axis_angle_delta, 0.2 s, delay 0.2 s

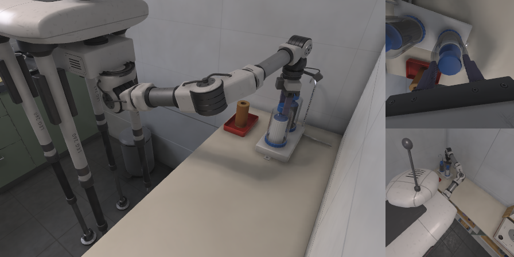R 737 340 205, 0 0 -100, 46 -89 0, 53. Base. Camera 872 -501 658, -44 69 -58, 84 54 0

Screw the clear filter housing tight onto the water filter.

position: 0.0 0.0 -0.1; rotation: -0.02 0.02 1.00 0.8; gripper: 1.3
base: 0.0 0.0 0.0
